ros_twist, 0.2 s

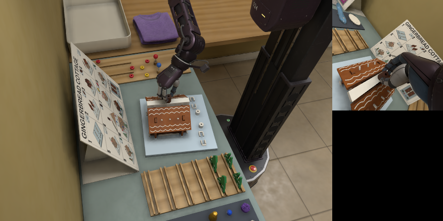R 490 151 1021, 1 4 -100, 92 38 2, 12, tips 12 25 104, 20 50 106, 5 49 106, -8 36 46, -19 35 42. Base. Camera 702 751 1750, -20 -58 -79, -96 27 5

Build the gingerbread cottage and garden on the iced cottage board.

twist: {linear: {x: 0.000, y: 0.000, z: 0.000}, angular: {x: 0.00, y: 0.00, z: 0.00}}
gripper: {position: 0.015}
thumb: {thumb_x: -0.003, thumb_y: -0.035, thumb_z: 0.004}
index: {index_x: 0.003, index_y: 0.028, index_z: 0.004}
middle: {middle_x: 0.000, middle_y: 0.018, middle_z: 0.003}
ring: {ring_x: 0.000, ring_y: 0.000, ring_z: 0.000}
little: {little_x: 0.000, little_y: 0.000, little_z: 0.000}
cmd_vel: {linear: {x: 0.000, y: 0.000}, angular: {z: 0.00}}
